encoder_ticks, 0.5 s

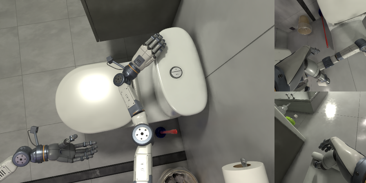R joints 73 17 -96 31 -23 -78 122, 694 -373 715, 59 -74 -33, 12 -32 94, 52, tips 15 13 125, 21 80 125, 4 80 125, -13 80 121, -27 83 110. L joints 60 61 -75 126 139 -33 132, 337 -29 738, 18 -92 35, 35 40 85, 96, tips 15 12 123, 21 -105 124, 4 -107 125, -13 -107 122, -28 -104 102. Torso joints 245. Camera 330 -210 1583, 18 -5 -98, -18 -98 2
2878,2245,955,2400,1784,1164,3432,52,15,13,125,21,80,125,4,80,125,-13,80,121,-27,83,110,2729,2748,1194,3479,3633,1672,3549,96,15,12,123,21,-105,124,4,-107,125,-13,-107,122,-28,-104,102,245

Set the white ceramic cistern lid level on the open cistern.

2902,2277,921,2567,1822,1040,3385,74,15,2,125,21,92,125,4,92,125,-12,93,121,-27,92,108,2727,2747,1194,3479,3633,1672,3547,96,15,12,123,21,-106,124,4,-107,126,-13,-107,122,-28,-104,102,246
